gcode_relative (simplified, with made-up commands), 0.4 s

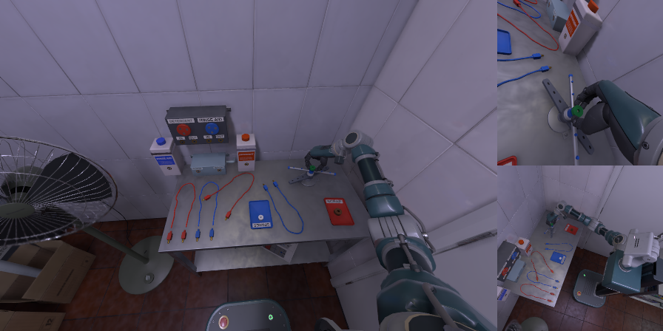R 625 -348 100, -1 -1 -100, 70 71 -1, 20, tips 16 30 124, 24 65 125, 6 66 125, -10 40 62, -21 39 56. Base. Camera 133 -10 679, 67 -5 -74, -8 -100 0

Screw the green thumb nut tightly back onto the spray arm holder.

G91 G1 X0.1 Y1.3 Z-0.2 A-0.3 B-0.1 C-45.7 S4.8
M100 (thumb) 0.0 2.0 -0.7
M100 (index) 0.1 -1.5 -0.6
M100 (middle) 0.2 -1.9 -0.5
M100 (ring) 0.1 0.3 -2.9
M100 (little) -0.5 0.1 -2.4
